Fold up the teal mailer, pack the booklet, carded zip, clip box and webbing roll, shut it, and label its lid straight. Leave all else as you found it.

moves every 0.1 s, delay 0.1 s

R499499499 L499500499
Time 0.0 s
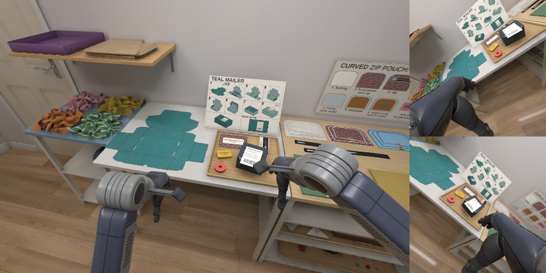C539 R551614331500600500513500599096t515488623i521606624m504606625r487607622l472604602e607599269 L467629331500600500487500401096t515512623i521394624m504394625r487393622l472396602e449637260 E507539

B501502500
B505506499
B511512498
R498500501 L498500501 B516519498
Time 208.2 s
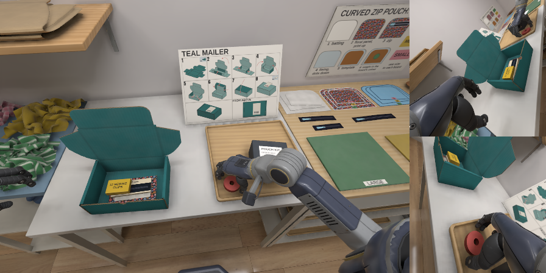C549 R521643324499600503425498566069t514504624i524588625m507589625r490540566l478539559e598616259 L385609301505593537442533425048t515485624i524422626m507422625r490459566l479461559e409626243 E493549

Ri500495500m500495500
R501500500t501505500i500495500m500495500
Rt500505500i500495500m500495500
Rt500505500i500495500m500495500
Rt500505500i500495500m500495500
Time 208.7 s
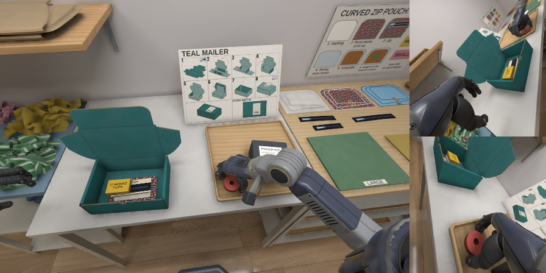C549 R521643324499600503425498566060t515507624i524582625m507583625r490540566l478539559e598616259 L385609301505593537442533425048t515485624i524422626m507422625r490459566l479461559e409626243 E493549

Rt500505500i500495500m500495500
Rt500505500i500495500m500495500
Rt500505500i500495500m500495500
Rt500505500i500495500m500495500
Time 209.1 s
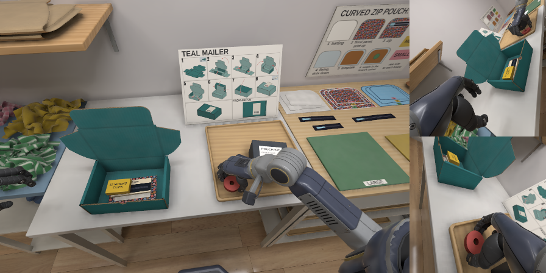C549 R521643324499600503425498566051t515510624i524576625m507576625r490540566l478539559e598616259 L385609301505593537442533425048t515485624i524422626m507422625r490459566l479461559e409626243 E493549

Rt500501500i500499500m500499500
Rt500508499i499498499m500497499r500501499
Rt501516499i499495499m500495498r500500497l501501498
Rt501520498i499492499m499492498
Rr500500497l501501497
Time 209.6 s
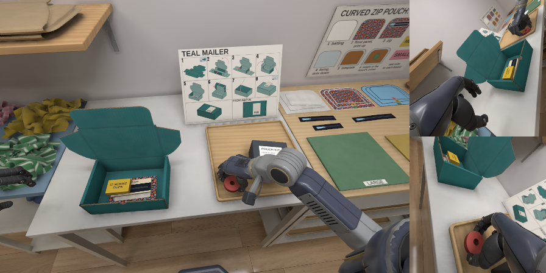C549 R521643324499600503425498566047t515512624i524573625m507574625r490540564l479539558e598616259 L385609301505593537442533425048t515485624i524422626m507422625r490459566l479461559e409626243 E493549

Rt501520497i499490498m500490497r500500497
Rr500500497l500500498
Rr500500497l500500498
Rr500500497l500500498
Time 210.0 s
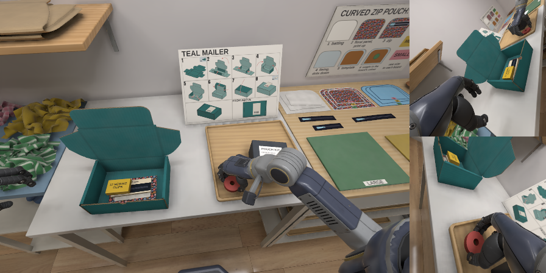C549 R521643324499600503425498566046t515512624i524573625m507574625r490540561l479540555e598616259 L385609301505593537442533425048t515485624i524422626m507422625r490459566l479461559e409626243 E493549

R500499499
Rm499491498r500501497l500501498
R500496499
R501492499
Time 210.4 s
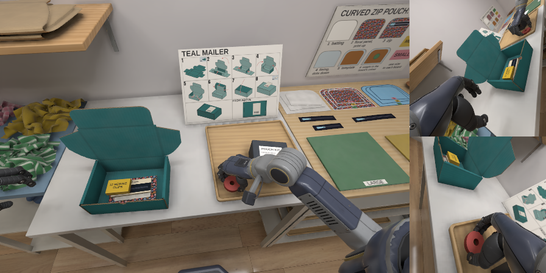C549 R521643324499600503425498566046t515512624i524573625m506574625r491541558l479541553e598616259 L385609301505593537442533425048t515485624i524422626m507422625r490459566l479461559e409626243 E493549

R501491499r499501499l500501498
R500488499
R500475499
R501461500r500502499
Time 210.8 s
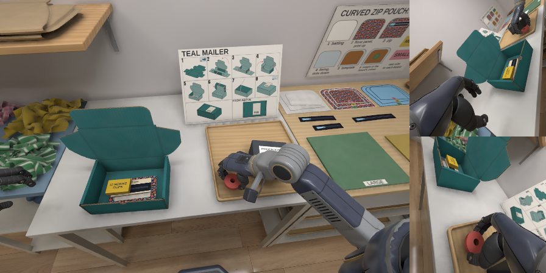C549 R521637324499600503425498566046t515512624i524573625m506574625r490542556l478542551e599615261 L385609301505593537442533425048t515485624i524422626m507422625r490459566l479461559e409626243 E493549

R500456499
R500458499
R500474499
hold
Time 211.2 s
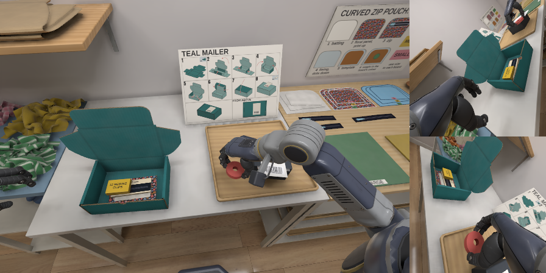C549 R521619324499600503425497566046t515512624i524573625m506574625r490543556l478542550e601608273 L385609301505593537442533425048t515485624i524422626m507422625r490459566l479461559e409626243 E493549

hold
R501500499
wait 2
R489499498500508500500e495497513
R478498496500516500500
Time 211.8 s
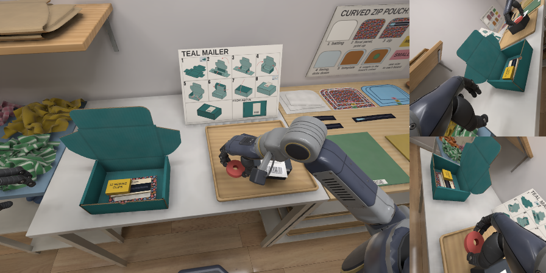C549 R521619324499600503425497566046t515512624i524573625m506574625r490543556l478542550e601607275 L385609301505593537442533425048t515485624i524422626m507422625r490459566l479461559e409626243 E493549

R473498495500518500500
R473498496500518500500
R474498496500518500500
R474498495500518500500
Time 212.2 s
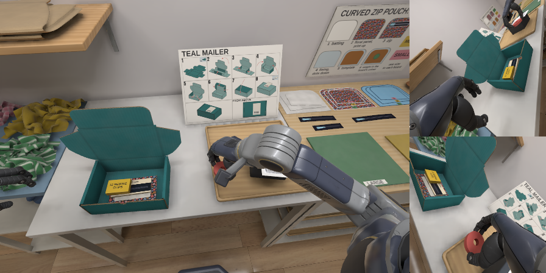C549 R510618323500600502444498583046t515512624i524573625m506574625r490543556l478542550e592607288 L385609301505593537442533425048t515485624i524422626m507422625r490459566l479461559e409626243 E493549

R469499496500516500500
R461499497501514500500
R451500497501512500500e440489531
R444501497500510500500t500519497e436487525
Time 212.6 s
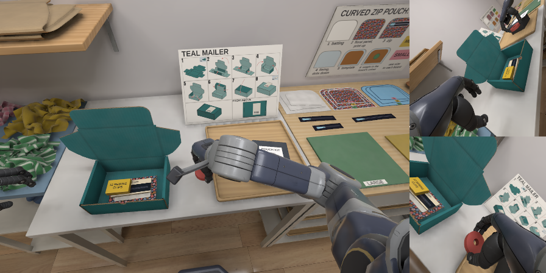C549 R495618322501600503467498594046t515512624i524573625m506574625r490543556l478542550e572606303 L385609301505593537442533425048t515485624i524422626m507422625r490459566l479461559e409626242 E493549

R441501497500509500500e434487517
R441500497500509500500e436486509
R441500497501508501500e438485501
R443502497501508501500e443485496
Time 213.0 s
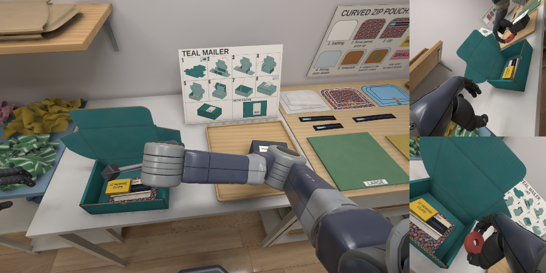C549 R470618321502600502482498598046t514512624i524573625m506574625r490543556l478542550e543599311 L385609301505593537442533425048t515485624i524422626m507422625r490459566l479461559e409626242 E493549

R452508497500507501500
R464515499500505501500
R481525501
R496533501
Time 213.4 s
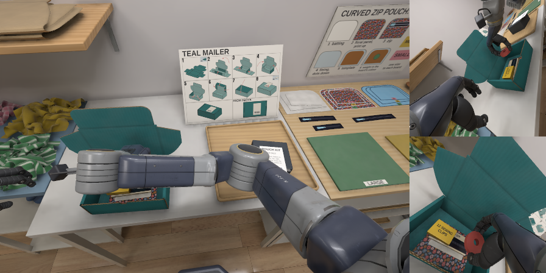C549 R448622321502600502493498600046t514512624i524573625m506574625r490543556l478542550e523595309 L385609301505593537442533425048t515485624i524422626m507422625r490459566l479461559e410626243 E493549

R502531501
R502525501e506509497
R501519500e504505498
R501515499
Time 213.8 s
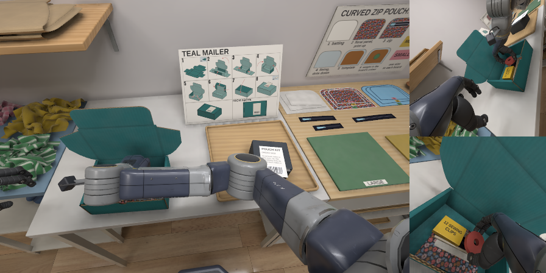C549 R446635322502600502493498600046t514512624i524573625m506574625r490543556l478542550e524600306 L385609301505593537442533425048t515485624i524422626m507422625r490459566l479461559e409626242 E493549

R501508499
hold
hold
Rt501510499i500496499m500495499
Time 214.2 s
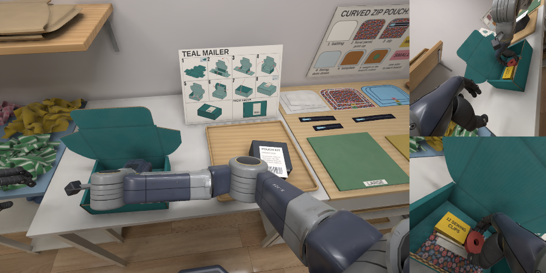C549 R447639322501600502493498600047t514512624i524573625m506574625r490543556l478542550e525602305 L385609301505593537442533425048t515485624i524422626m507422625r490459566l479461559e409626243 E493549

Rt499500500i500499500m500499500
Rt500499500i500502500m500502500
Rt500498500i500503500m500503500
Rt500497500i500504500m500504500
Rt500493500i500510500m500510500r500499502l500499501
Rt501493500i500512500m500511500r500496503l500498505
Rt501498500r500499505l500499504
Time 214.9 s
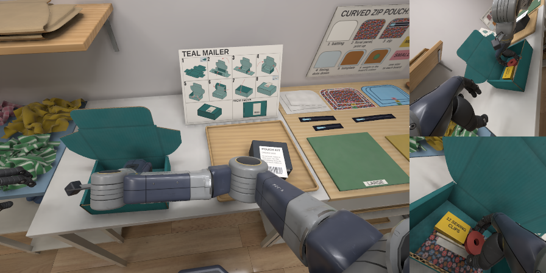C549 R447640322502600502493498600057t514507624i524579625m506580626r490543556l478542551e525602305 L385609301505593537442533425048t515485624i524422626m507422625r490459566l479461559e410626242 E493549

Rr500499503l501498504
Rr500501505l501499504
R501499499l501499504
Rr500501503
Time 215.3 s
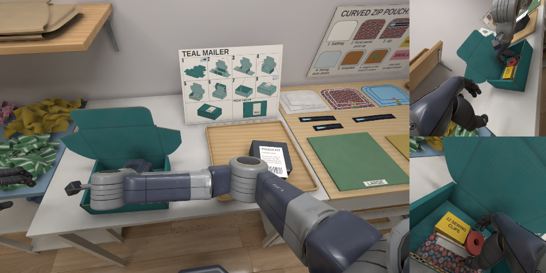C549 R447640322501600502493498600068t515505624i524588625m506588625r490541561l479539556e525602305 L385609301505593537442533425048t515485624i524422626m507422625r490459566l479461559e410626242 E493549

Rr500500502
Rl500500501
R501487499
R501467498r500499501
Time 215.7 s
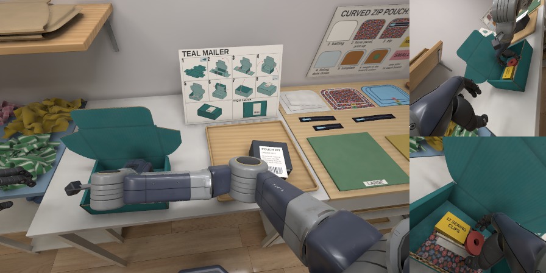C549 R447639322502600502493498600068t515505624i524588625m506588625r490541565l479539559e525602305 L385609301505593537442533425048t515485624i524422626m507422625r490459566l479461559e410626242 E493549

R504455497
R508455498501498500500e498481511
R521464503503491500500e517487515
R540477508505483499500e545499516
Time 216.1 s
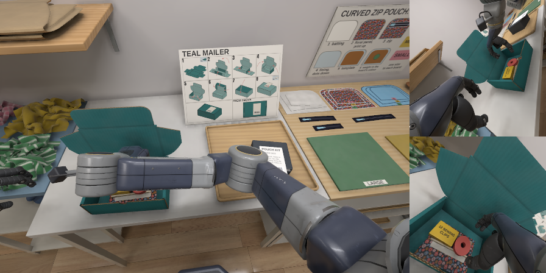C549 R449620322501600504490496599068t515505624i524588625m506588625r490540566l479539560e523596309 L385609301505593537442533425048t515485624i524422626m507422625r490459566l479461559e410626243 E493549

R553485511505479499500e564507512
R556488512505477499500e571507505
R555488511506477499500e574506497
R554487511506477499500e576504488
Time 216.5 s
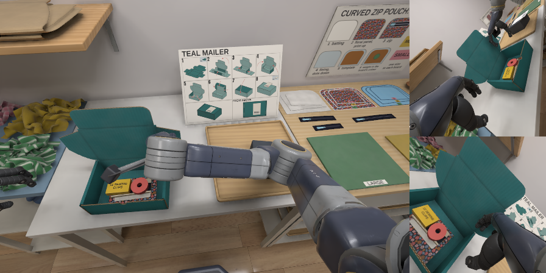C549 R471614327500599513458489590068t515505624i524588625m506588625r490540566l479539560e549597313 L385609301505593537442533425048t515485624i524422626m507422625r490459566l479461559e409626242 E493549

R554488511506477499500e577504477
R555488512506478499500e574503466
R556487513506478499500m501501500e569501457
R556487513506477499500
